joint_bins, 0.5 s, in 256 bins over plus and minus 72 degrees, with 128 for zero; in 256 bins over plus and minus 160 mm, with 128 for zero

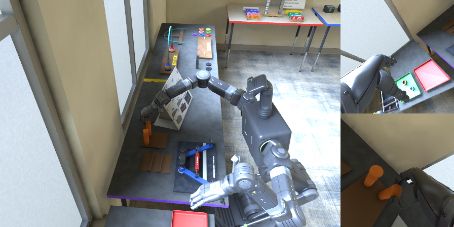R joints 112 48 -112 76 80 -48 36, 670 -326 114, 0 0 -100, 100 -1 0, 29, tips 15 21 124, 24 66 126, 6 65 125, -10 40 66, -21 39 60. L joints 111 76 -54 90 91 -100 4, 451 460 372, 0 0 -100, -98 21 0, 96, tips 15 12 123, 21 -106 124, 4 -106 125, -13 -107 122, -28 -104 102. Torso joints 184. Base. Camera 664 1043 1313, -8 -77 -63, -99 10 0

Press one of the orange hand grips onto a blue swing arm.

128 128 128 128 128 128 128 28 131 157 118 126 113 123 127 117 122 128 128 125 128 127 126 128 128 128 128 128 128 128 255 128 128 128 128 128 128 128 128 128 128 128 128 128 128 128 128 128 128 128
